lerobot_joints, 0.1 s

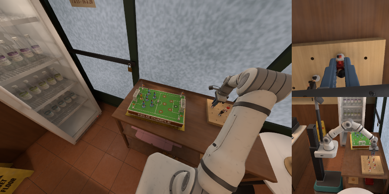R joints 13 44 82 0 54 -105, 672 -136 68, 0 0 -100, 100 4 0, 12. Torso joints 527. Base. Camera -2 181 679, 64 26 -72, 38 -92 0
{"j1.pos": 12.6, "j2.pos": 43.9, "j3.pos": 82.2, "j4.pos": 0.2, "j5.pos": 53.8, "j6.pos": -104.9, "grip.pos": 11, "t1.pos": 526.9, "forward.pos": 0.0, "left.pos": 0.0, "turn_left.pos": 0.0}

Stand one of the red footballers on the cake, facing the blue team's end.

{"j1.pos": 12.4, "j2.pos": 41.4, "j3.pos": 81.4, "j4.pos": 0.2, "j5.pos": 57.1, "j6.pos": -104.7, "grip.pos": 9, "t1.pos": 527.0, "forward.pos": 0.0, "left.pos": 0.0, "turn_left.pos": 0.0}
